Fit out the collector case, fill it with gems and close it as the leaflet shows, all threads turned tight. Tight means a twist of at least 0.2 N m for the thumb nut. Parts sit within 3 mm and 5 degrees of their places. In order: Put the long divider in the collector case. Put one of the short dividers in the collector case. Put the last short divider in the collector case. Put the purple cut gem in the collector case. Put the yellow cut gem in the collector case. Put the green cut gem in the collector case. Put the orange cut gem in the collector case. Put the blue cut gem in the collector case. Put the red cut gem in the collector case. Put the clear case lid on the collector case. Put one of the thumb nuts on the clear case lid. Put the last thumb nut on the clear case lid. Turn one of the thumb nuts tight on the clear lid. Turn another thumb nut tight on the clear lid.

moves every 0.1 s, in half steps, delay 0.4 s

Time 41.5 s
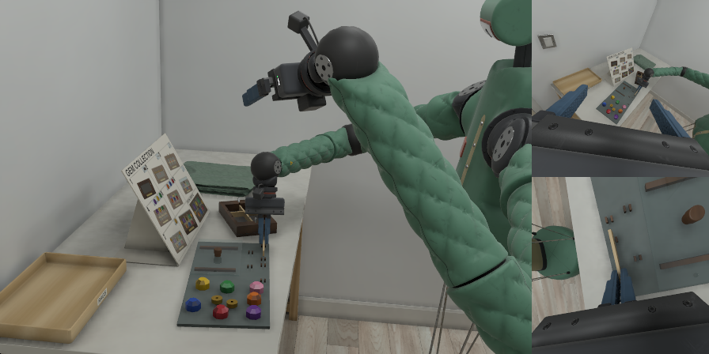C518 R504681660500595469400500501004e582632776 L507550513459541581589498546110e602622428

R491476552499536508500
R492484556500536510500
R490488559502536510500
R492492558504534509500
R492494558504536509500
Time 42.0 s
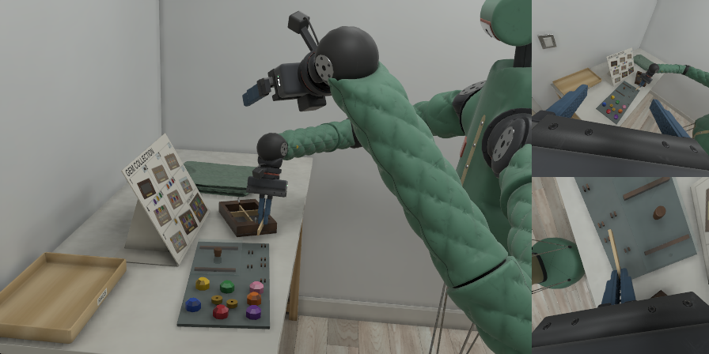C518 R503669667488595471403494523004e589626783 L507550513459541581589498546110e602622428

R490494559504536509500e526486518
R491496561504536509500
R491496561506536509500
R494500560505536507500
R493498560505536507500
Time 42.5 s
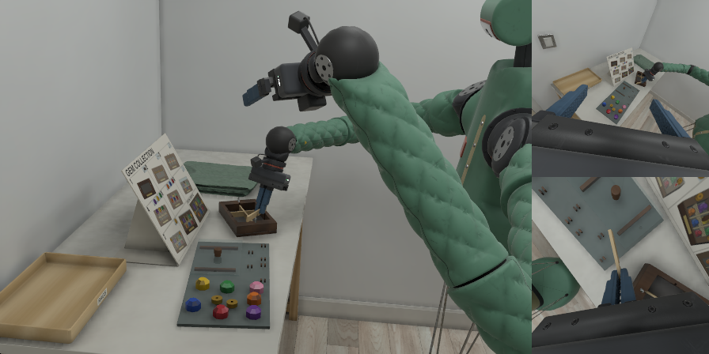C518 R500667680473594478414487550004e597624788 L507550513459541581589498546110e602622428

R493500562505536507500
R495500562507536507500
R496502560507534507500
R496504556507532507500
R497506549507530505500
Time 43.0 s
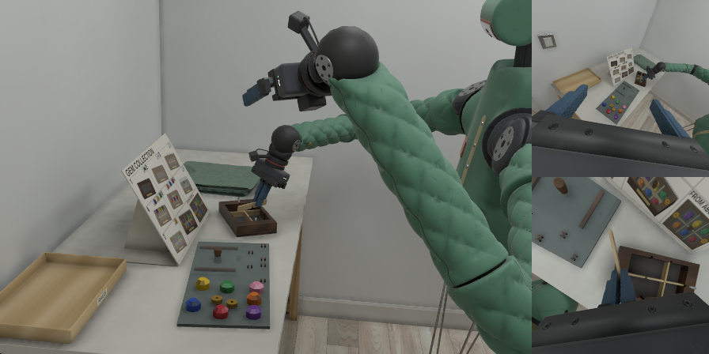C518 R498666696461592493436479574004e604621792 L507550513459541581589498546110e602622428

R497510541505524503500
R499518529504518501500
R501524518502512502500
R503522508502506502500
R503516504
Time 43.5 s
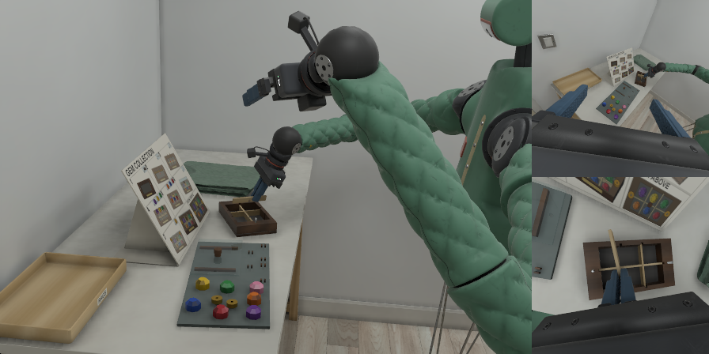C518 R496668711457589512464470589004e609621794 L507550513459541581589498546110e602622428

R502508502
hold
hold
hold
hold
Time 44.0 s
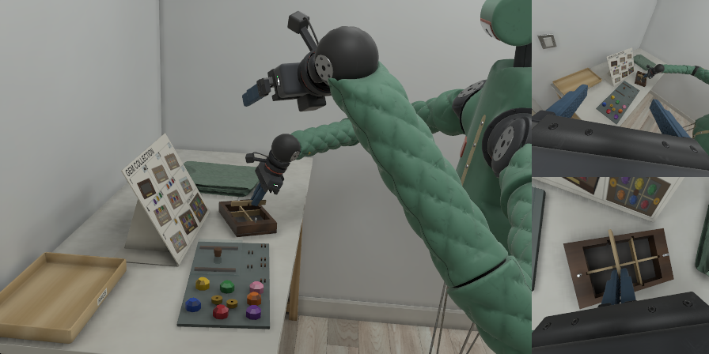C518 R496673714457589517471468590004e609623794 L507550513459541581589498546110e602622428

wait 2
R506498499498502500500
R508500499
R506508501
R504516501498500502500
R502520502
R502518502e495504497
R502514502
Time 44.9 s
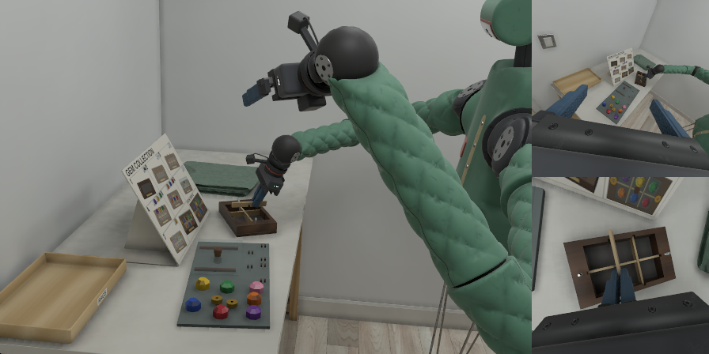C518 R496674714457589517472469591004e609623794 L507550513459541581589498546110e602622428

R502510502
R502508502
R502506502
R504502501500500498500
R506500501502500498500
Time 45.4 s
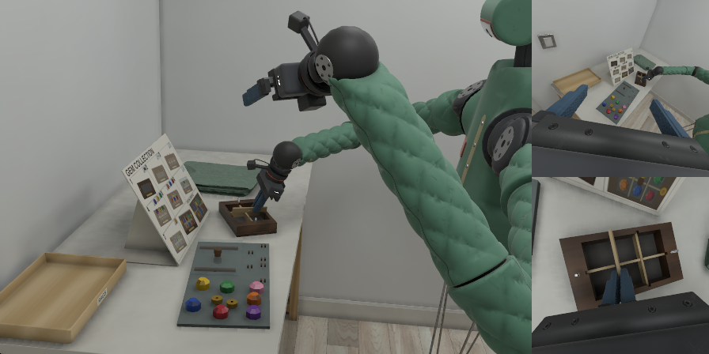C518 R497679714457589517472469591004e610624794 L507550513459541581589498546110e602622428

R505500503501500496500
R505500503503500493500
R505500503503500493500
R504500501503500493500
R504500499
